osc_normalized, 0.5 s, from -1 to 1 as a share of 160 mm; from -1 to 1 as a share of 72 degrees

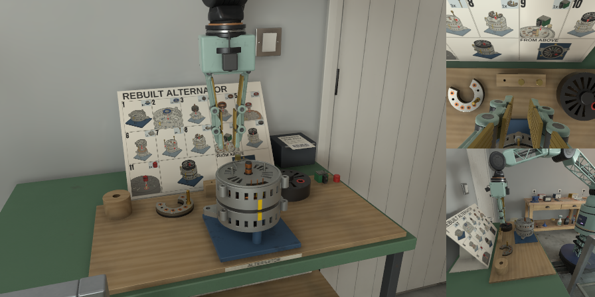R 1049 269 179, -1 -1 -100, -13 -99 1, 26. Camera 245 492 470, 90 -23 -36, -26 -97 -2

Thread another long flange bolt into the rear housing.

[0.133, -0.008, -0.163, 0.005, 0.004, 0.597, 0.71]
